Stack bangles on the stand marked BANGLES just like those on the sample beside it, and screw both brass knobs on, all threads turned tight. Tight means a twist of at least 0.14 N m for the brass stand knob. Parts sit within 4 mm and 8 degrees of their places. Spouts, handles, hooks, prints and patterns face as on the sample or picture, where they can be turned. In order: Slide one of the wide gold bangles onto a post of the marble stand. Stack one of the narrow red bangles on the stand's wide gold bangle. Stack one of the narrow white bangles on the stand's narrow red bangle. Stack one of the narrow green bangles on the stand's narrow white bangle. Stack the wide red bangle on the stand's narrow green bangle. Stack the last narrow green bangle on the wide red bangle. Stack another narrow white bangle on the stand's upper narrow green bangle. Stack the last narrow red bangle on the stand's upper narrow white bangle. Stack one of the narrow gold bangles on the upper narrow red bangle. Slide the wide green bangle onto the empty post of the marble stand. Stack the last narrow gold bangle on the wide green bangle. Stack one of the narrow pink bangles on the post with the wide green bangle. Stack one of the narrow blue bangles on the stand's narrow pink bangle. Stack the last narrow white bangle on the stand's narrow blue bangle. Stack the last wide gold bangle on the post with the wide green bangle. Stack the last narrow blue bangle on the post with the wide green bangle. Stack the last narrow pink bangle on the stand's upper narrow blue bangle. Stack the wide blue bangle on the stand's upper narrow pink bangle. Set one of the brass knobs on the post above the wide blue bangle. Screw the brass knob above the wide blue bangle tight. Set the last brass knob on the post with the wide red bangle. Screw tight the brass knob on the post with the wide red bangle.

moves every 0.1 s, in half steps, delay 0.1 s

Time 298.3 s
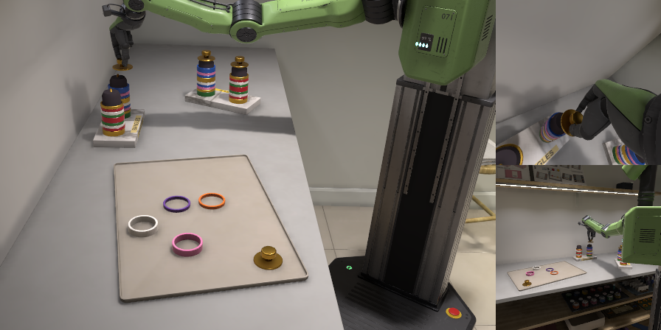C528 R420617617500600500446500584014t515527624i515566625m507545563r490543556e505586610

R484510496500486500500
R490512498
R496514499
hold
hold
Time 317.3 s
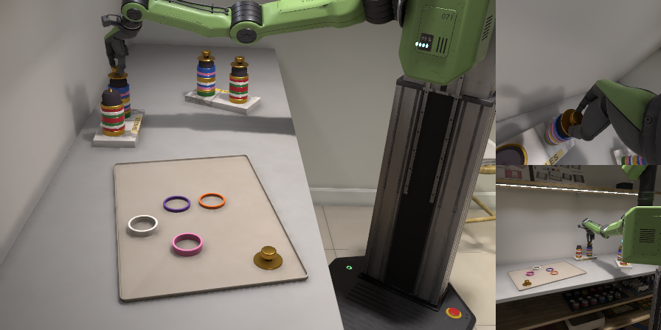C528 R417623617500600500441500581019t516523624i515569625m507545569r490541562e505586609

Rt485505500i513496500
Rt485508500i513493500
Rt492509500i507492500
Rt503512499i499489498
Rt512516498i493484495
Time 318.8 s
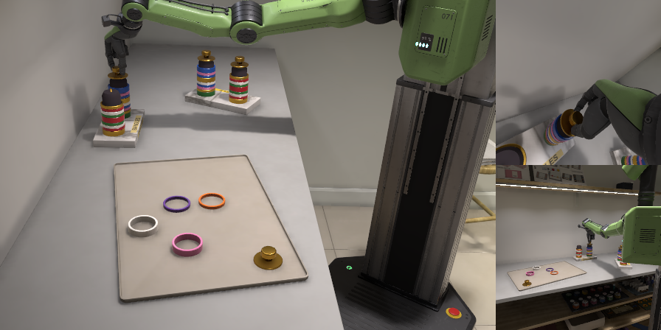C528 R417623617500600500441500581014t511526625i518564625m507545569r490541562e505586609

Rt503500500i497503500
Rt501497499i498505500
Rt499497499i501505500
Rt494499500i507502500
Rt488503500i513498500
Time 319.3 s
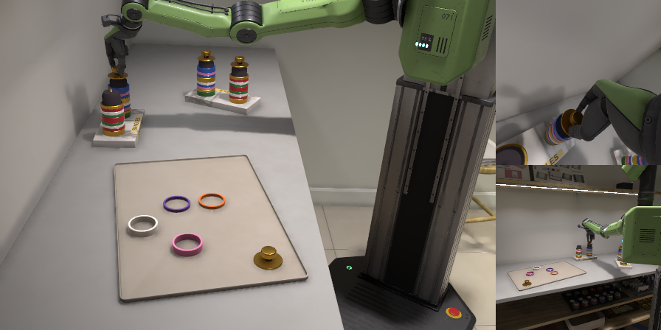C528 R417623617500600500441500581019t514523624i516569625m507545569r490541562e505586609

Rt485507500i515494500
Rt489508500i510492500
Rt498510500i501490499
Rt508514498i494486496
Rt513517497i491483494
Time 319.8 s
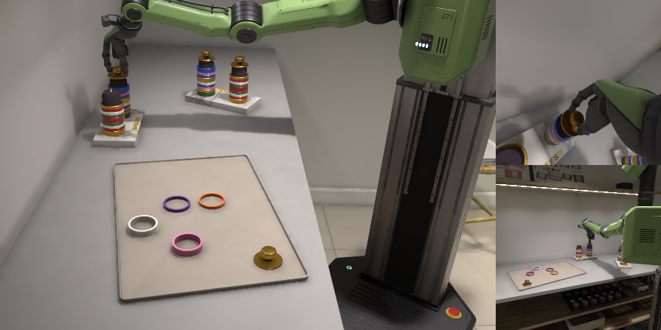C528 R417623617500600500441500581005t499532625i531560625m507545569r490541562e505586609

Rt516512498i493487495
Ri493487495
Ri493487495
Rt515514496i492487494
Rt515515496
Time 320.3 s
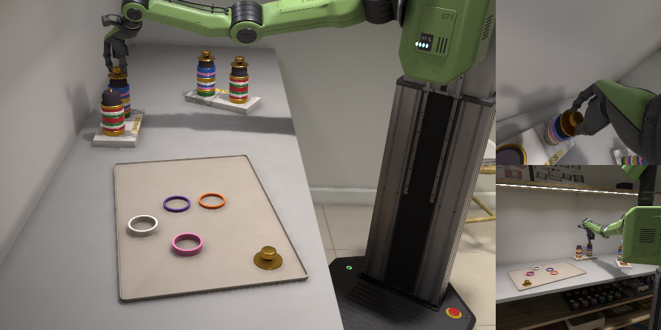C528 R417623617500600500441500581008t503530625i527561626m507545569r490541562e505586609

Rt515517494i494485493
Rt514519494i495484494
Ri496483494
R500500498t510521493
Rt502501499i497502500
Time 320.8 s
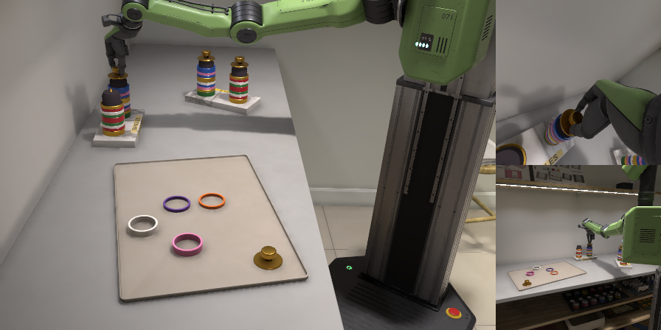C528 R417623617500600500441500581014t514526625i517565625m507545569r490541562e505586609

Rt501497499i498504500
Ri499505500
Rt497498500i504503500
Rt490501500i510500500
Rt485505500i514495500
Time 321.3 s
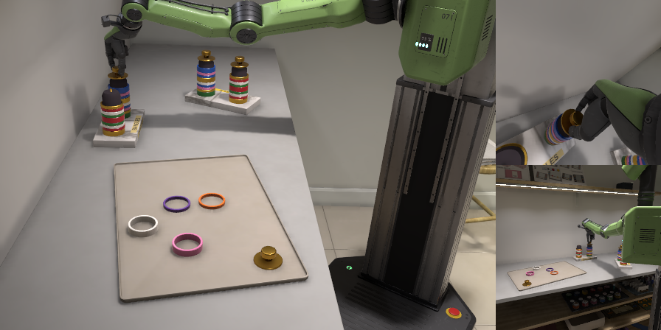C528 R417624617500600500441500581020t513523624i518570626m507545569r490541562e505586609

Rt486508500i513493500
Rt494509500i505491499
Rt505513499i497488497
Rt512517498i491483495
Rt516512499
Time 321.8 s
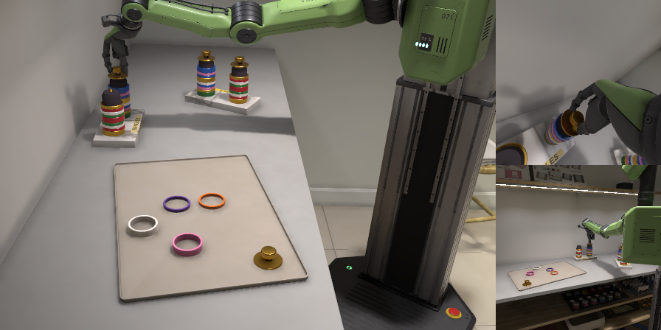C528 R417624617500600500441500581005t500533624i530559625m507545569r490541562e505586609

Ri493487496
Rt515512498i493487495
Rt515514497i493486494
Rt515515495i493486493
Ri493485493
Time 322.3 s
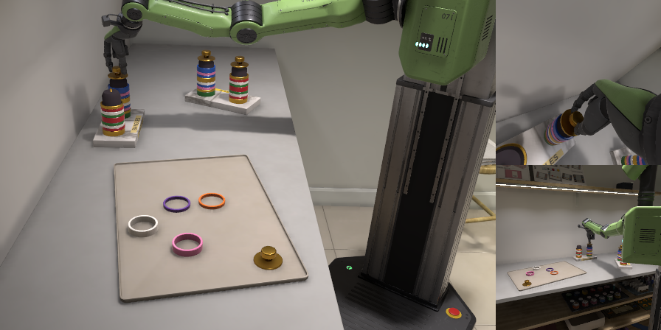C528 R417623617500600500441500581010t505529625i526562626m507545569r490541562e505586609

Rt514518494
Ri496483494
Rt510521493i498483494
Rt503501499i496501500
Rt501499499i498503500
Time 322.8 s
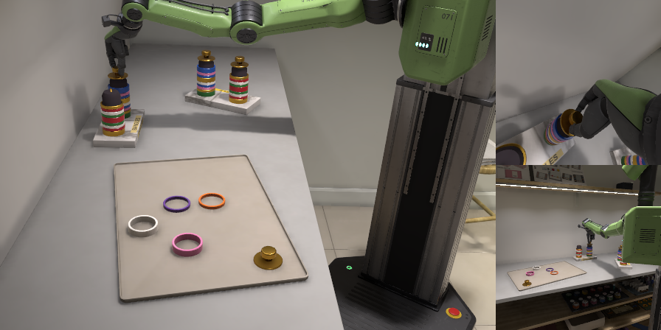C528 R417624617500600500441500581014t515526625i516565625m507545569r490541562e505586609

Rt500497499i499505500
Rt499498500i502503500
Rt493499500i508501500
Rt486503500i513497500
Rt485507500i514493500
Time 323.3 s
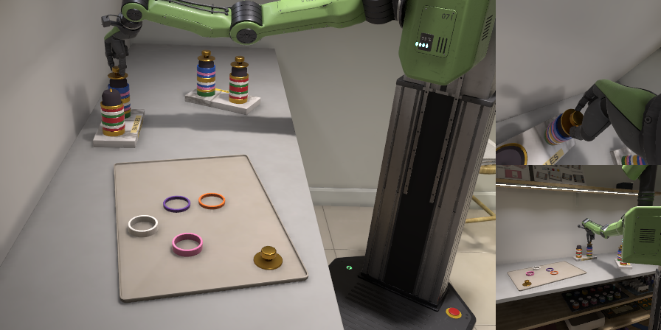C528 R417624617500600500441500581019t510523624i521569626m507545569r490541562e505586609

Rt491509500i509492500
Rt501512499i500489498
Rt510515499i493485496
Rt513517497i491483494
Rt515512499i492487496
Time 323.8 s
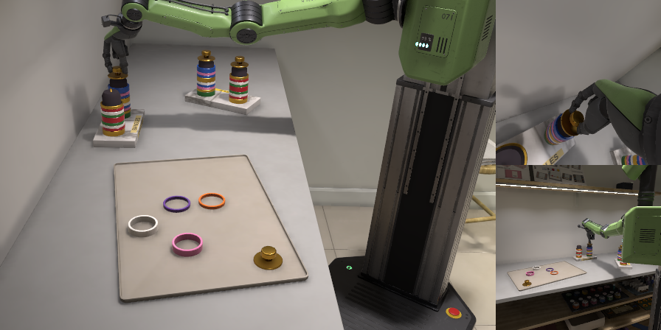C528 R417624617500600500441500581004t500533625i530559625m507545569r490541562e505586609

Rt516512498i493487495
Ri493487494
Rt515514496i493486493
Rt515516495
Rt514517494i494485493
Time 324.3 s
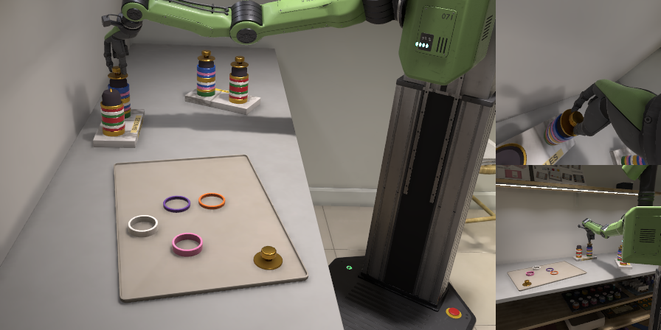C528 R417623617500600500441500581011t506528625i525562626m507545569r490541562e505586609

Rt513519494i495484494
Ri496483494
hold
Rt502500499i497502500
Rt501497499i498505500
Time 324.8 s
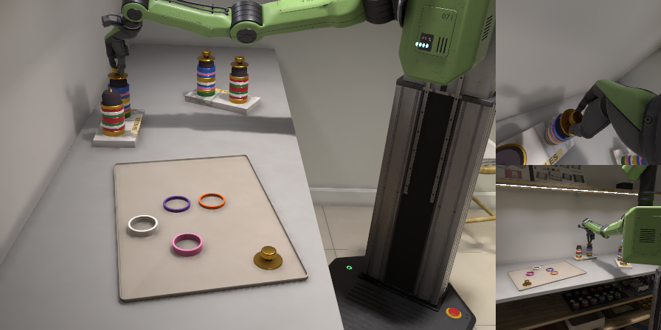C528 R417624617500600500441500581014t515526625i516565625m507545569r490541562e505586609

Rt500497499i500505500
Rt495498500i505502500
Rt488502500i511498500
Rt485506500i515494500
Rt487508500i512493500
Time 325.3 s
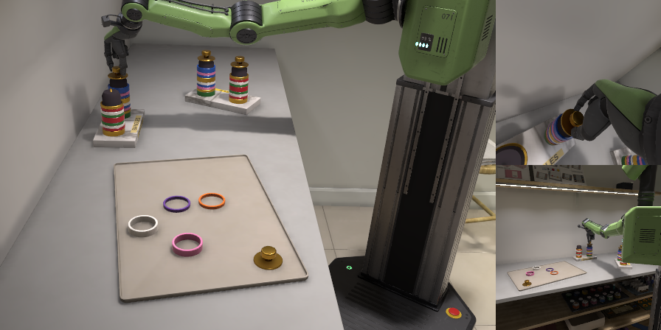C528 R417624617500600500441500581018t506524625i524568626m507545569r490541562e505586609

Rt497510500i504491499
Rt507514499i495487497
Rt513517497i491483494
Rt516511499i492487496
Ri493487495
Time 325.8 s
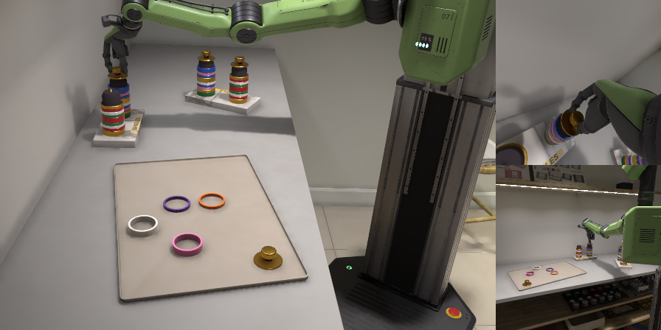C528 R417624617500600500441500581004t500533624i530559625m507545569r490541562e505586609

Rt516512498i493487495
Rt515514496i493486494
Rt515515495i493486493
Rt515517494i493485493
Ri494485494
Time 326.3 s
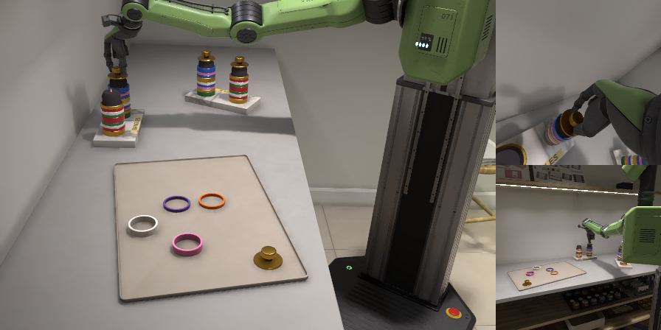C528 R417624617500600500441500581011t507528625i525562625m507545569r490541562e505586609

Rt513519494i495484494
Ri497483494
Rt504501499i496501500
Rt502498499i498504500
Rt500497499i499505500
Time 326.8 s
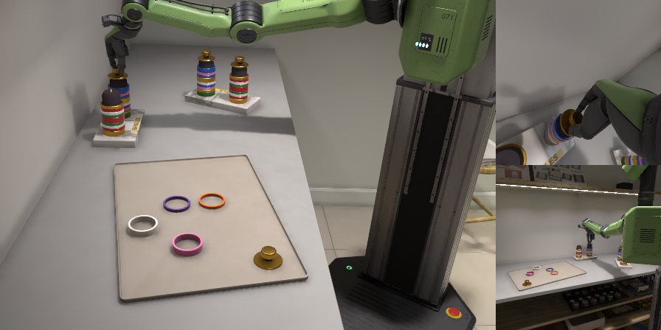C528 R417624617500600500441500581015t515525625i516565625m507545569r490541562e505586609

Rt497498500i503503500
Rt491500500i509500500
Rt486504500i514496500
Rt486508500i514493500
Rt492509500i507492499
